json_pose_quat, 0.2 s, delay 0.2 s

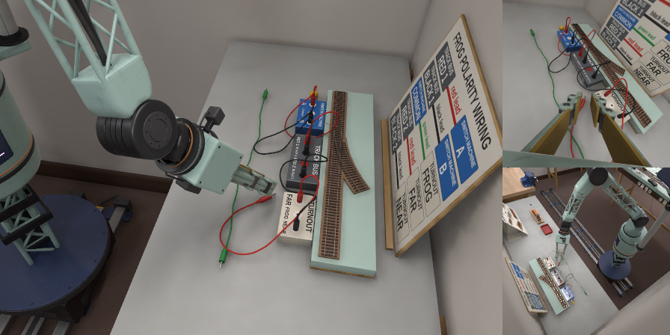R 749 371 929, 11 64 -76, 99 1 16, 24. Base. Camera 1155 -53 1595, -49 48 -73, 70 72 0
{"arm": {"position": [0.749, 0.371, 0.929], "rotation": [0.190, -0.640, -0.685, -0.291], "gripper": 0.024}, "base": [0.000, 0.000, 0.000]}

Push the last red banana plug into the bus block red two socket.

{"arm": {"position": [0.747, 0.370, 0.916], "rotation": [0.244, -0.700, -0.594, -0.313]}}
